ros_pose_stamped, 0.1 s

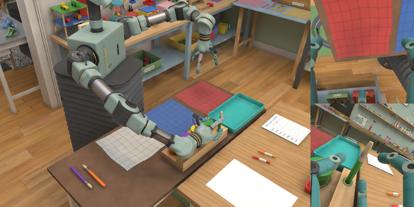R 703 -133 123, 38 92 -1, 92 -38 -3, 64, tips 0 -41 146, 34 20 147, -34 20 147. L 518 231 204, 0 0 -100, 0 -100 0, 142, tips 0 82 147, 71 -41 147, -71 -41 147. Base. Camera 870 -1228 1009, -32 74 -59, 92 39 -1
right_pose: {position: {x: 0.7031, y: -0.1325, z: 0.1225}, orientation: {x: -0.596, y: -0.386, z: -0.579, w: 0.400}}
right_gripper: {position: 0.0641}
right_thumb: {thumb_x: 0.0000, thumb_y: -0.0410, thumb_z: 0.1465}
right_index: {index_x: 0.0343, index_y: 0.0198, index_z: 0.1468}
right_middle: {middle_x: -0.0343, middle_y: 0.0198, middle_z: 0.1470}
left_pose: {position: {x: 0.5178, y: 0.2312, z: 0.2038}, orientation: {x: -1.000, y: 0.000, z: 0.000, w: 0.000}}
left_gripper: {position: 0.1421}
left_thumb: {thumb_x: 0.0000, thumb_y: 0.0820, thumb_z: 0.1466}
left_index: {index_x: 0.0711, index_y: -0.0410, index_z: 0.1465}
left_middle: {middle_x: -0.0711, middle_y: -0.0410, middle_z: 0.1465}
base: {forward: 0.0000, left: 0.0000, turn_left: 0.000}

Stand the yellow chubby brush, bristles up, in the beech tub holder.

right_pose: {position: {x: 0.6921, y: -0.1551, z: 0.1486}, orientation: {x: -0.605, y: -0.363, z: -0.576, w: 0.412}}
right_gripper: {position: 0.1123}
right_thumb: {thumb_x: 0.0000, thumb_y: -0.0670, thumb_z: 0.1465}
right_index: {index_x: 0.0583, index_y: 0.0338, index_z: 0.1468}
right_middle: {middle_x: -0.0583, middle_y: 0.0338, middle_z: 0.1470}
left_pose: {position: {x: 0.5176, y: 0.2311, z: 0.2041}, orientation: {x: -1.000, y: 0.000, z: 0.000, w: 0.001}}
base: {forward: 0.0001, left: 0.0001, turn_left: 0.000}
